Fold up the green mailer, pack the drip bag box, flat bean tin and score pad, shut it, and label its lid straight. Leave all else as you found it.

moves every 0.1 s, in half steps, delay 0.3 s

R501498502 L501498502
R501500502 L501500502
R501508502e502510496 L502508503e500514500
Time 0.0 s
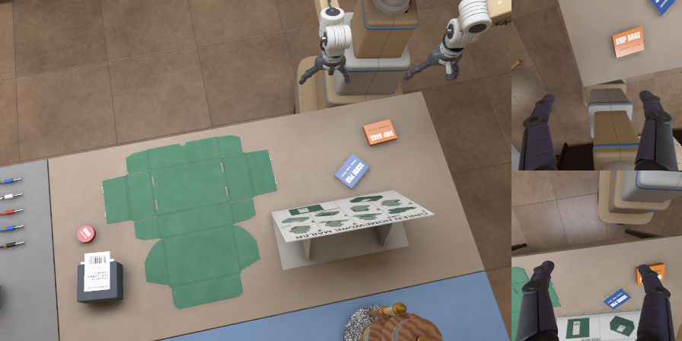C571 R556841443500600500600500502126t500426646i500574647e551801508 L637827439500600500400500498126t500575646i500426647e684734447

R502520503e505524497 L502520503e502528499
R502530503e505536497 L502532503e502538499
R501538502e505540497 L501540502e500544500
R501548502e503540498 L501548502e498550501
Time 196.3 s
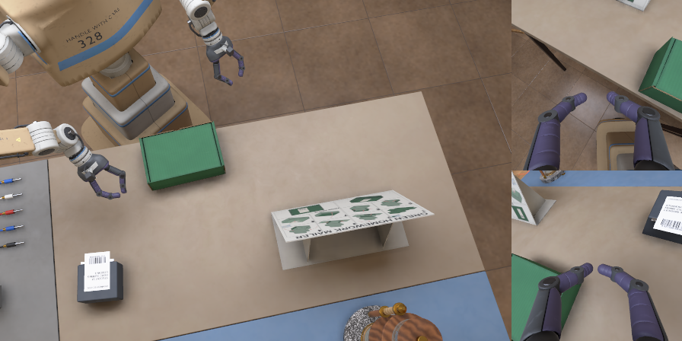C571 R394850349556568452419530449010t500485644i500512644e312776358 L483846449540582459429500430030t500523646i500477647e490755499

R418506443501526458500
R422506453500526461500
R428506461500522465500
R451504475499516475500
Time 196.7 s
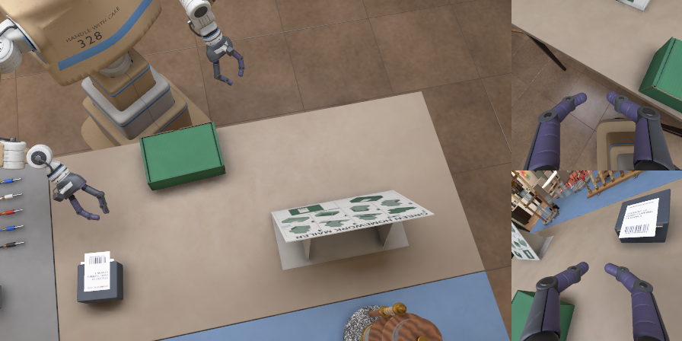C571 R380851335563552442423555467024t500479646i500520647e287785369 L483846449540582459429500430030t500523646i500477647e490755499

R475500489497508488500
hold
hold
hold
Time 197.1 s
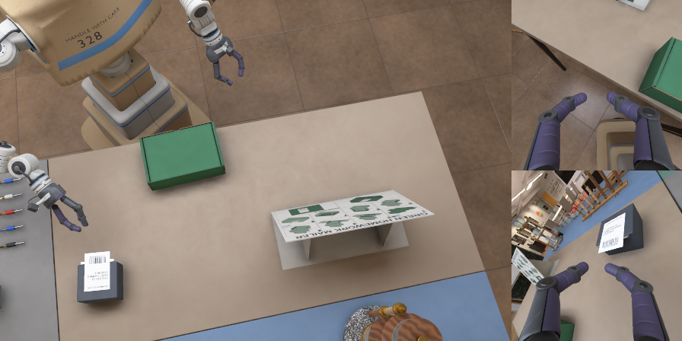C571 R367853327564539433433571477024t500479646i500520647e282787372 L483846449540582460429500430030t500523646i500477647e490755499

hold
hold
hold
R502496503
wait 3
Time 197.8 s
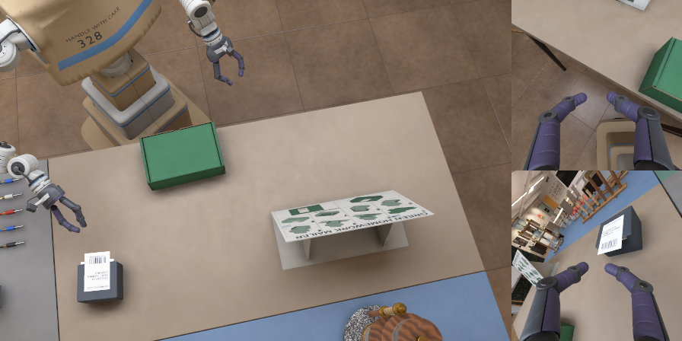C571 R367853327564538433433571477024t500479646i500520647e283787372 L483846449540582460429500430030t500523646i500477647e490755499

R506512494509506479500
R512526484516510460500
R514532480517510453500
R514528480517510453500
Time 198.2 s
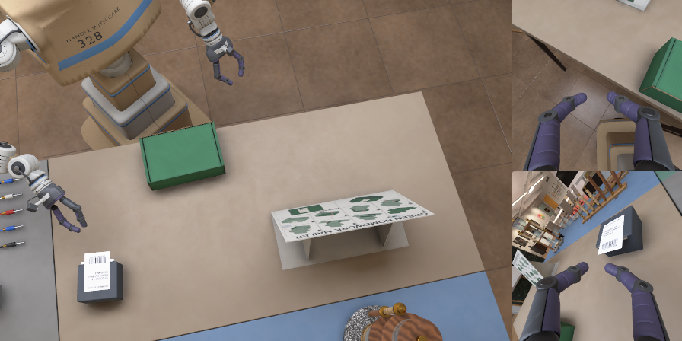C571 R367853327564537433434572478024t500479646i500520647e283787372 L483846449540582460429500430030t500523646i500477647e490755499

R515528482517512453500
R515530482517512453500e544572504
R515528482518510455500e538572513
R516528479517510458500
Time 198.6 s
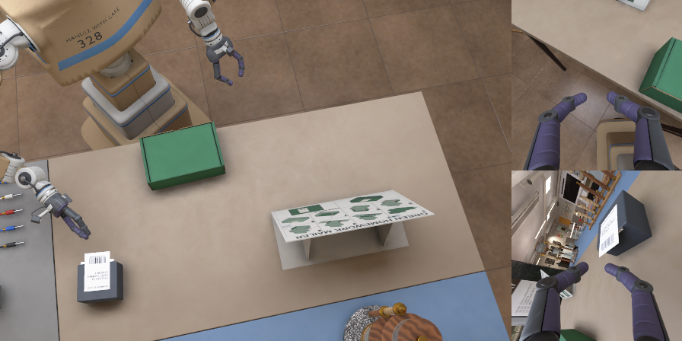C571 R370860322569523432463593493024t500479646i500520647e292796368 L483846449540582460429500430030t500523646i500477647e490755499

R518518471511510468500
R519510466506506483500
R518502464503504494500
R516498468
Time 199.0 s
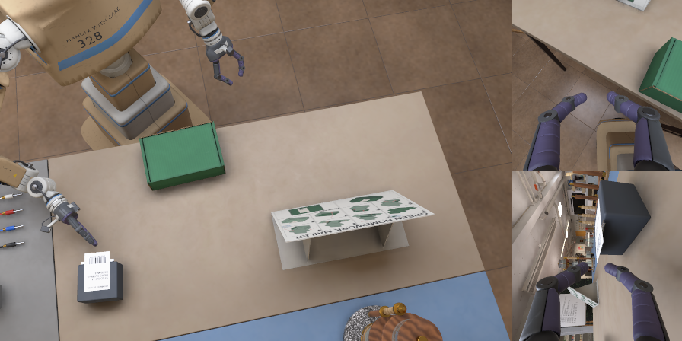C571 R374866317570509429494600507024t500479646i500520647e300811370 L483846449540582460429500430030t500523646i500477647e490755499

R508496482
R502496496
hold
hold
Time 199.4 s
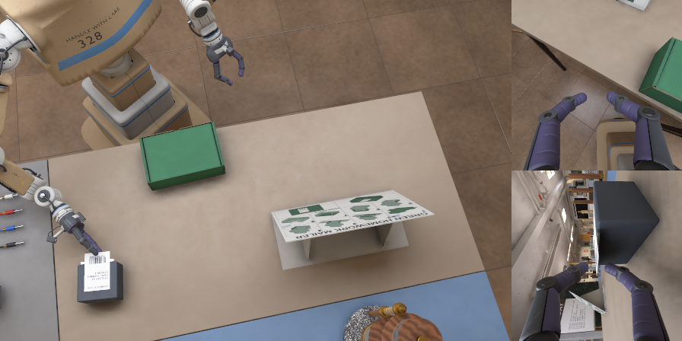C571 R378867309569507428500600509024t500479646i500520647e306816371 L483846449540582460429500430030t500523646i500477647e490755499

R501494502t500505500i500495500
hold
Rt500505500i500495500
Rt500505500i500495500
Rt500505500i500495500
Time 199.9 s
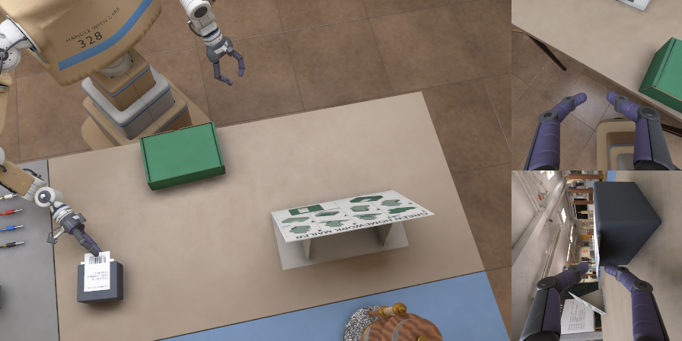C571 R378867309569507428499600509020t500481646i500518647e306815371 L483846449540582460429500430030t500523646i500477647e490755499

Rt500505500i500495500
Rt500505500i500495500
Rt500505500i500495500
Rt500505500i500495500
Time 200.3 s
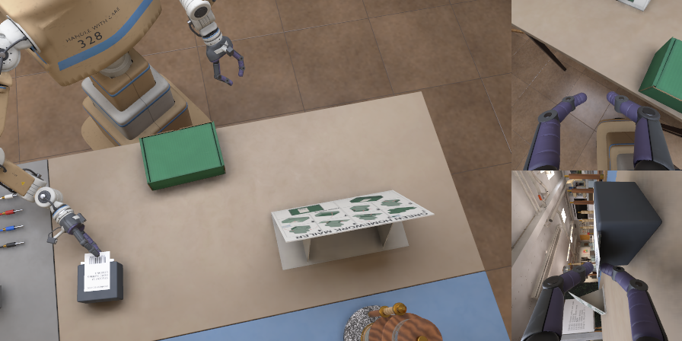C571 R378867309569507428499600509008t500488646i500513647e306815371 L483846449540582460429500430030t500523646i500477647e490755499

Rt500502500i500497500
Rt500505498i500492497
Rt500511494i500483491
Rt500517490i500475485
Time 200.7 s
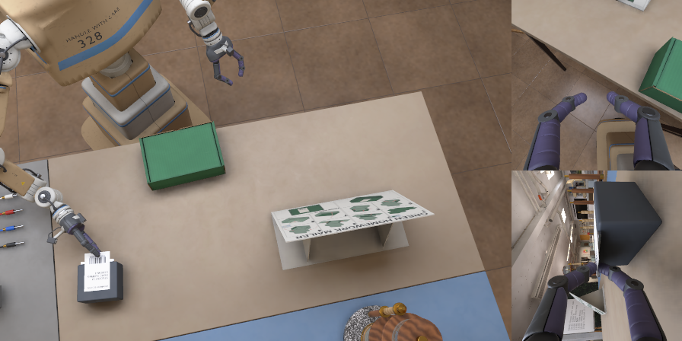C571 R378867309569507428499600509000t500493646i500508647e306815371 L483846449540582460429500430030t500523646i500477647e490755499

Rt500516491
Rt500516492i500475486
hold
R498496504
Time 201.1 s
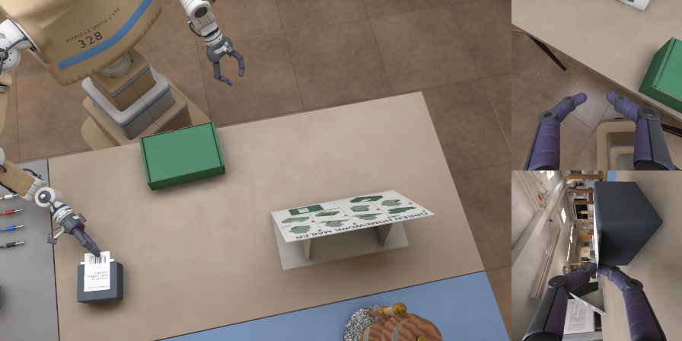C571 R378867309569507428499600509000t500494645i500507646e306815371 L483846449540582460429500430030t500523646i500477647e490755499

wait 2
R495476507
R489456513
R479438524498498501500
R477426532
R487426549500494500500
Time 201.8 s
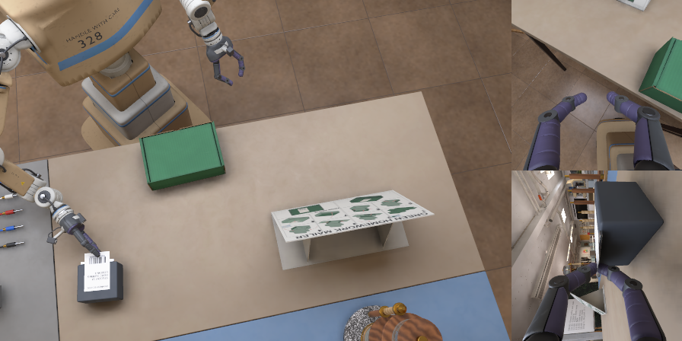C571 R378865309569507428499600509000t500495645i500506646e305814370 L483846449540582460429500430030t500523646i500477647e490755499

R503432565503490501500
R526452577505484501500
R549474585508480502500
R560486590509478504500
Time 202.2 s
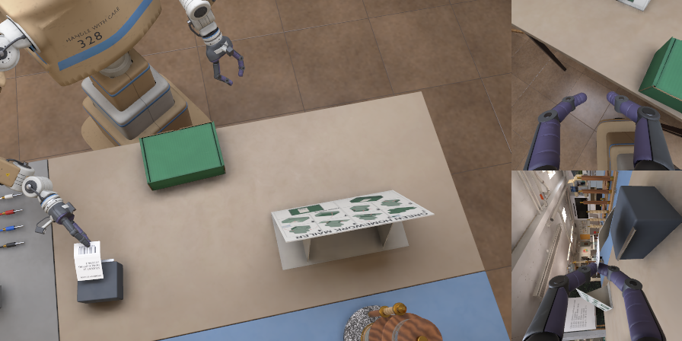C571 R374850318570508429498600510000t500495645i500506646e292800369 L483846449540582460429500430030t500523646i500477647e490755499

R561488589509476504500e512498493
R561488589509476504500e518502492
R563490593509476504500e523508491
R562490591509476504500e524508490
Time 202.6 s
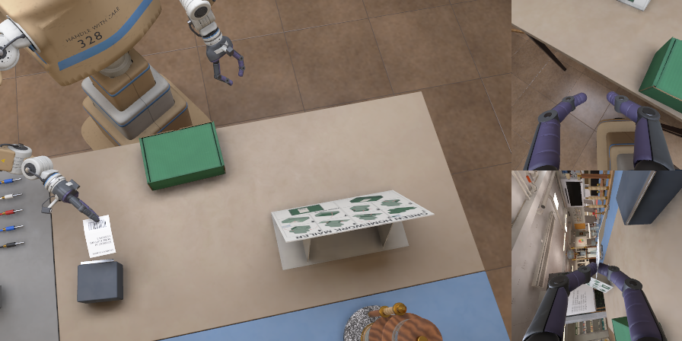C571 R383846333577514438494599515000t500495645i500506646e291798369 L483846449540582460429500430030t500523646i500477647e490755499

R561490589509476504500
R562490591509478504500
R561490589509478504500
R561490592509478504500
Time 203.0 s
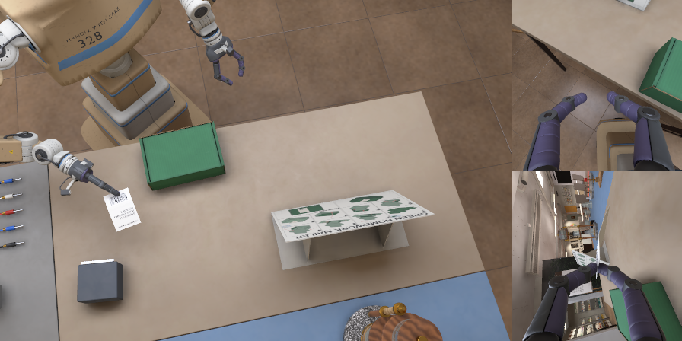C571 R396844352586520453488597520000t500495645i500506646e295799368 L483846449540582460429500430030t500523646i500477647e490755499

R559488589509478504500e555512487
R561490589510476506500
R561490589510478506500
R560490590509478504500
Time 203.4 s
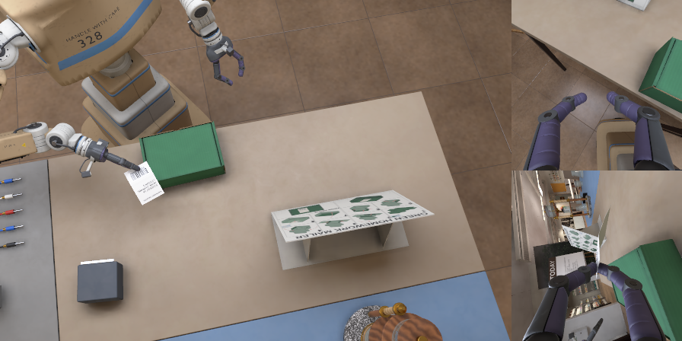C571 R411843374592526471481595525000t500495645i500506646e307805365 L483846449540582460429500430030t500523646i500477647e490755499

R557490585509478504500e574502492
R532492551e549494492
R509496520501496502500e519494496
hold
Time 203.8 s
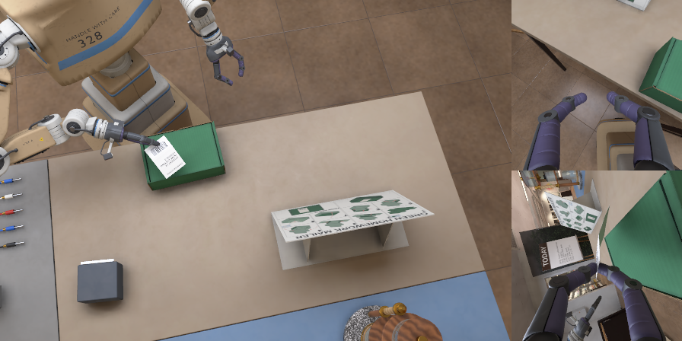C571 R423841391594530486474592528000t500495645i500506646e317807364 L483846449540582460429500430030t500523646i500477647e490755499

hold
hold
hold
R498498501
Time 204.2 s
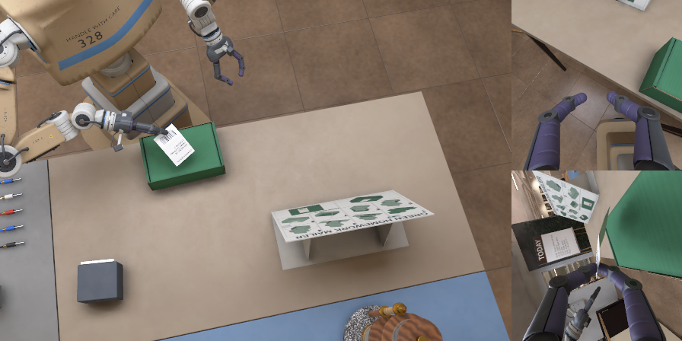C571 R428841398594532492472592529000t500495645i500506646e324807363 L483846449540582459429500430030t500523646i500477647e490755499

hold
R497498502
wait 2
R499498503
B500501497
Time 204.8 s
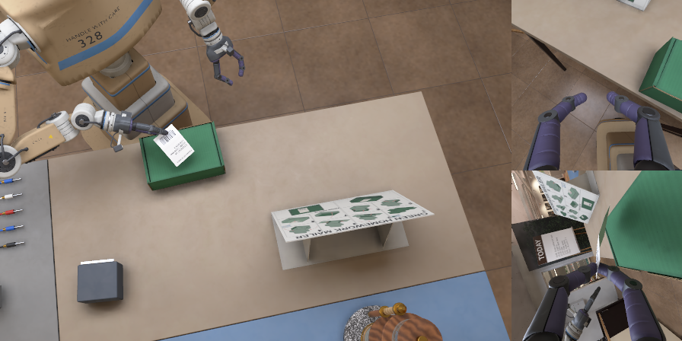C571 R428841398594532492472592529000t500495645i500506646e323807363 L483846449540582460429500430030t500523646i500477647e490755499

B501505487
B502512473
B503518459
B504523446
B505527438
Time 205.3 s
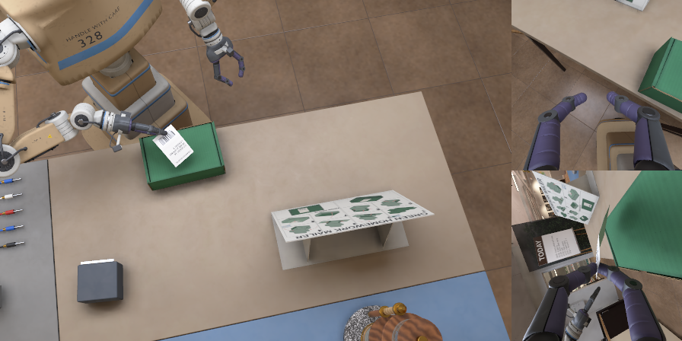C571 R427841397594532490472592529000t500495645i500506646e322807364 L483846448540582459428500431030t500523646i500477647e491755498

B507530430
B507531427
B507532425
B506531428
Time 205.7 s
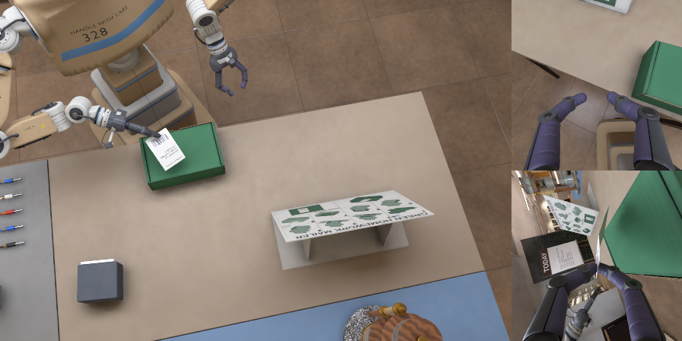C571 R420841395591532474478592534000t500495645i500506646e310807383 L485846435532582453417500445030t500523646i500477647e502755480

B505527436
B505524444
B504519456
B503514468
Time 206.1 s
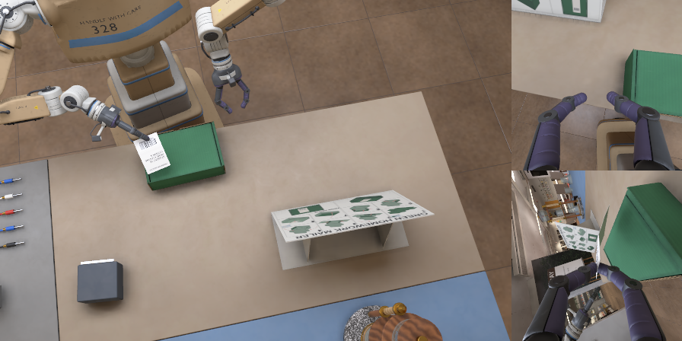C571 R413841393584532457484591537000t500495645i500506646e303807400 L484846420522582447408500461030t500523646i500477647e509755464

B501507484
hold
hold
hold
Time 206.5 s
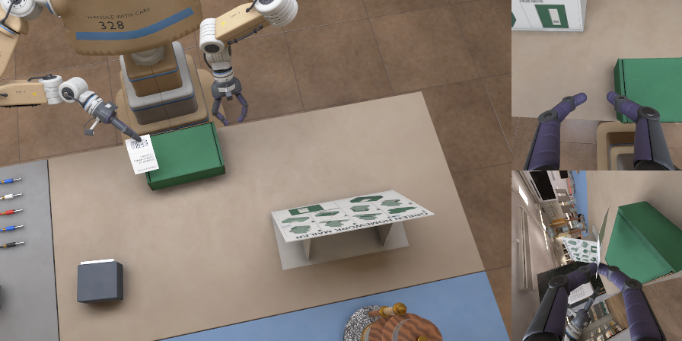C571 R408841393578532446490592539000t500495645i500506646e300807415 L482846410515582445403500475030t500523646i500477647e512755450

hold
hold
hold
hold
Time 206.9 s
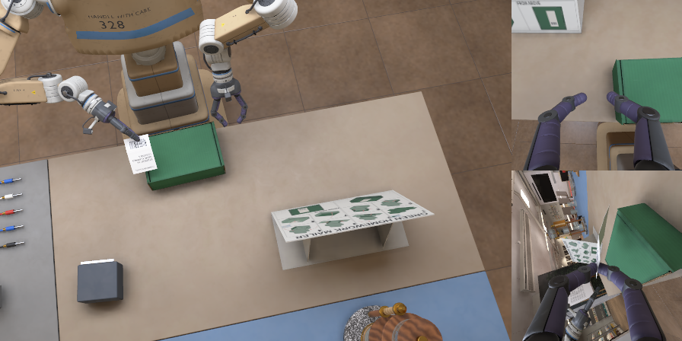C571 R407841393577532445490592539000t500495645i500506646e300807416 L481846410514582445403500475030t500523646i500477647e512755449

R537506511 L488500491507484517500t500496500i500505500
R575512521 L478502478517468534500
R593516525 L475502473521462541500t500496500i500505500
R590516524e598544489 L475500473520462542500t500496500i500505500
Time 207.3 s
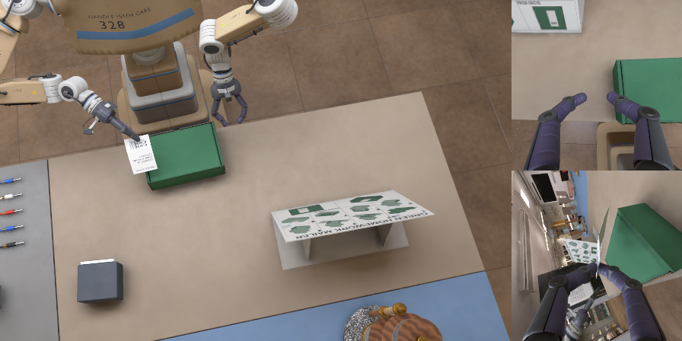C571 R410842394577532445490592539000t500495645i500506646e303809415 L480846409513584447404497471029t500523646i500478647e513755450

R570522521504502500500 L473500474519464540500t500496500i500505500
R552530518508502502500 L473502474520464542500t500496500i500505500
R528534512513500502500 L473502474520464542500t500496500i500505500
R507534508516500504500 L473502474519462540500t500496500i500505500
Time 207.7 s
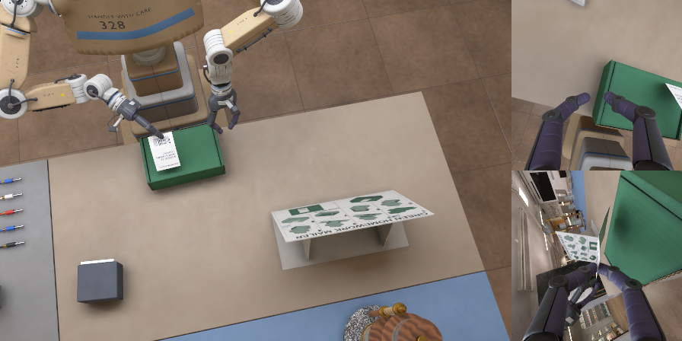C571 R428846398577533445490591540000t500495645i500506646e322819413 L474847403499593463421477444017t500517646i500484647e517758452

R498528508517500506500 L473502474519462540500t500496500
R498522508519498505500 L473504474519462540500t500498499i500505498
R498518508519498505500 L473504474519464540500t500490496i500516493
R495518507517500506500 L473504474520462542500t500497499i500505498
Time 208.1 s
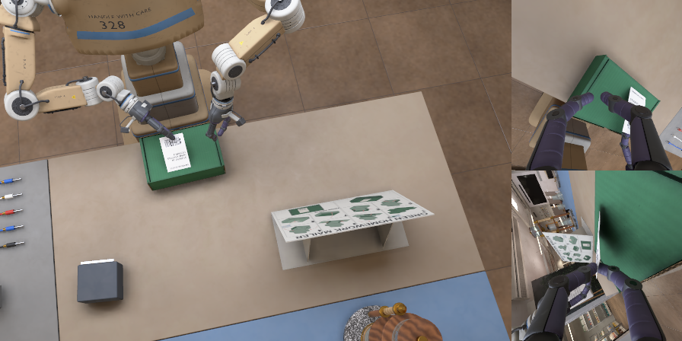C571 R432853400576539448488587549000t500495645i500506646e325820413 L469848398482595473445468423008t500513646i500489647e518762452

R497510506511500503500 L475504477519462540500t500492497i500512495
L475504477519464540500t500503502i500495503
L474504476519464540500t500500501i500500501
L472506475519462540500t500501501i500495502
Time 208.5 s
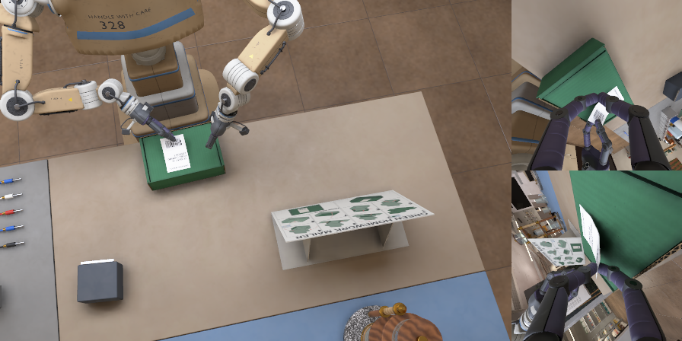C571 R432858401575548454486579559000t500495645i500506646e324817411 L463850392461590479479469407000t500509645i500495644e519770451

L469508479518464538500
L463512480517466537500
L446526483513474530500
L430538487509482520500
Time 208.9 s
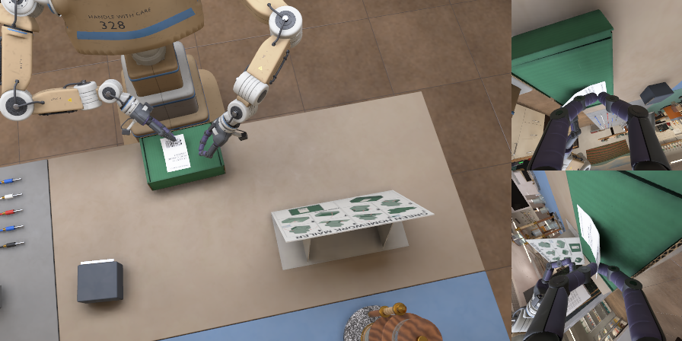C571 R432858401575548454485579560000t500495645i500506646e324816411 L457851386442578478513482402000t500510646i500493646e520780451

L434542494503490510500
L454538501499496503500
L477530504
L494522506
